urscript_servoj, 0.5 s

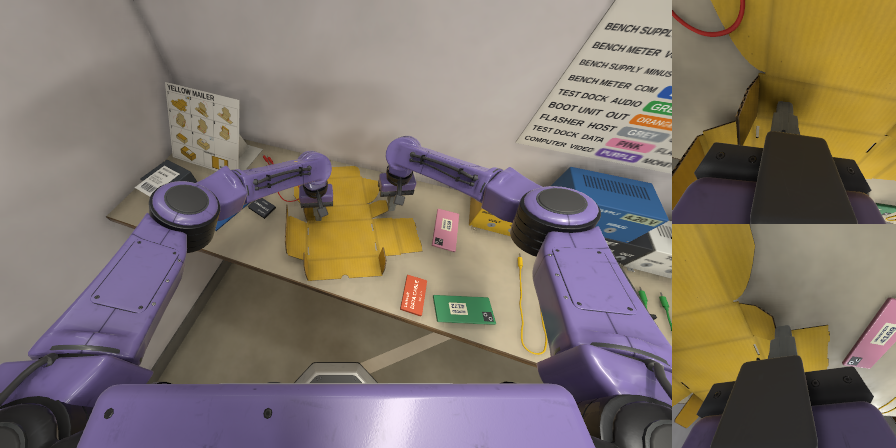R joints 83 23 76 59 -63 -87 58, 619 -175 50, 0 -3 -100, 6 -100 3, 0. L joints 84 4 62 47 -53 -77 67, 606 56 15, 0 0 -100, 7 -100 0, 0. Torso joints 801. Base. Head 0 56. Camera 118 -1 685, 56 0 -83, 0 -100 0
servoj([1.4514, 0.4019, 1.3257, 1.0280, -1.0932, -1.5246, 1.0202]) # right
rq_move(255) # right
servoj([1.4686, 0.0663, 1.0853, 0.8248, -0.9177, -1.3477, 1.1734]) # left
rq_move(255) # left
set_torso([0.801])
set_base([0.000, 0.000, 0.0000])
set_head([-0.0009, 0.9779])

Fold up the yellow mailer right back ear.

servoj([1.4153, 0.3215, 1.4003, 0.9962, -1.0634, -1.4860, 1.0312]) # right
rq_move(254) # right
servoj([1.4536, 0.0586, 1.0836, 0.8095, -0.9212, -1.3400, 1.1619]) # left
set_base([0.000, 0.000, 0.0005])
set_head([-0.0026, 0.9770])
